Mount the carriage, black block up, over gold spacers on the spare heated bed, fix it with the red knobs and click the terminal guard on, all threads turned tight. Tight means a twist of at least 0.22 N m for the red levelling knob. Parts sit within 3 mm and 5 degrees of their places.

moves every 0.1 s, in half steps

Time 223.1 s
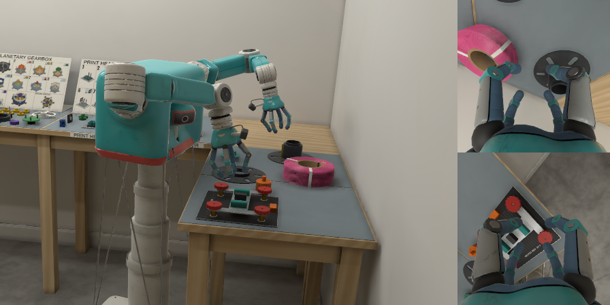C516 R512610599526596489404528510051t500467623i532500623m500532623r467500623e444546557 L558610741529595492413530538056t500534623i535500624m500465623r465500623e530555817

hold
hold
hold
hold
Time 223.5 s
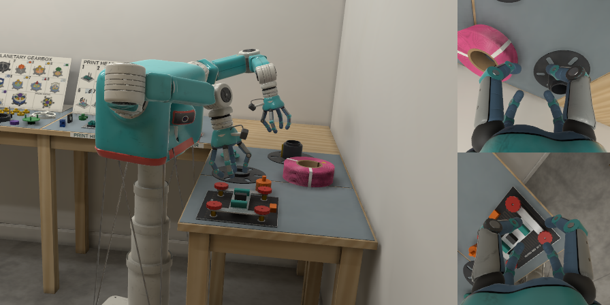C516 R512610599526596489404527510051t500467623i532500623m500532623r467500623e445546557 L558610741529595492413530538056t500534623i535500624m500465623r465500623e530555817

done
